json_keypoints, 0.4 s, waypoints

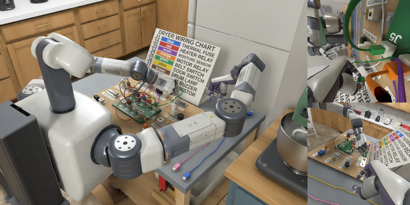R 617 -225 124, -34 5 -94, 14 99 0, 10, tips 15 29 124, 16 64 126, 6 43 74, -10 40 66, -22 39 60. L 649 -7 66, 75 -11 -65, 14 99 0, 4, tips 16 -33 124, 16 -60 125, 7 -44 65, -10 -42 58, -21 -41 53. Base. Camera -304 -610 789, 65 50 -57, 60 -80 -2
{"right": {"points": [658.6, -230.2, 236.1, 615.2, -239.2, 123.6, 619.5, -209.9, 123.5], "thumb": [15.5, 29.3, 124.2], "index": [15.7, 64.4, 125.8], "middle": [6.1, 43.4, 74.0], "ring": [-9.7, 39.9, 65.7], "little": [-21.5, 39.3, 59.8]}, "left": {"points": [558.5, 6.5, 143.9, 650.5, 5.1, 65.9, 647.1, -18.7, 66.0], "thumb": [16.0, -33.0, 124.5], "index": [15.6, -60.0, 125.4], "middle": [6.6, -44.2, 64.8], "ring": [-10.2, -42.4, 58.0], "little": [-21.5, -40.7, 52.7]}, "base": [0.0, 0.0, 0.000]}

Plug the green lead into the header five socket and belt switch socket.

{"right": {"points": [658.6, -230.2, 235.8, 615.2, -239.4, 123.4, 619.5, -210.0, 123.2], "thumb": [15.7, 29.8, 124.5], "index": [15.6, 64.3, 125.8], "middle": [6.0, 43.5, 74.2], "ring": [-9.7, 39.9, 65.8], "little": [-21.3, 39.3, 59.8]}, "left": {"points": [557.2, 4.5, 141.5, 650.2, 1.1, 65.1, 647.5, -18.7, 65.3], "thumb": [16.1, -38.7, 123.1], "index": [16.1, -54.6, 124.1], "middle": [6.6, -44.3, 65.0], "ring": [-10.4, -42.5, 58.0], "little": [-21.1, -40.7, 52.9]}, "base": [0.0, 0.2, 0.000]}
